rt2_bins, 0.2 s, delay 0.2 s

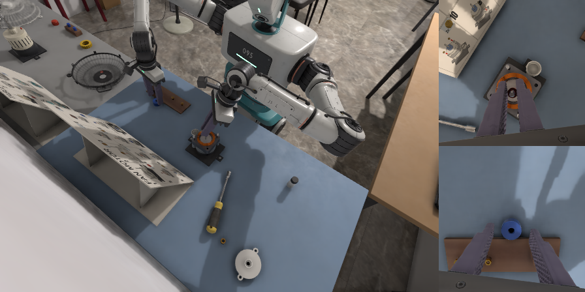R 432 -232 991, 0 0 -100, 0 -100 0, 56. L 439 83 1081, 25 -23 -94, -66 -75 0, 15. Base. Camera 757 398 1715, -41 -32 -85, -70 71 8

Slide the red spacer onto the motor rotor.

0 128 128 128 128 128 128 143 128 128 117 128 128 128 254 128 128 128
